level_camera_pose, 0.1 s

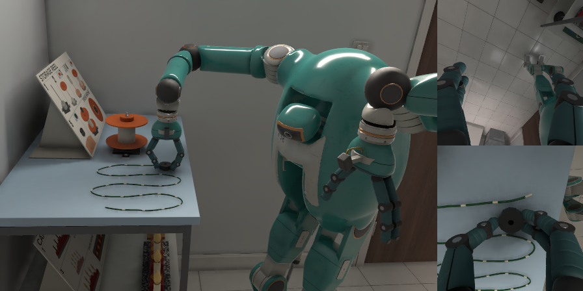R -122 533 1133, 0 100 0, 99 0 13, 32, tips 0 -25 146, 12 25 147, -12 24 147. L 289 368 639, 0 100 0, -53 0 85, 126, tips 0 75 145, 12 -74 147, -12 -74 147. Base. Camera 554, 3 37 93, 100 -9 0
R469633533500600500599500513032t500500500i500500500m500500500 L572592410500600500447500585126t500500500i500500500m500500500 B500500500

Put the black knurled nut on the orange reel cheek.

R469633533500600500599500513015t500516494i500487496m500488496
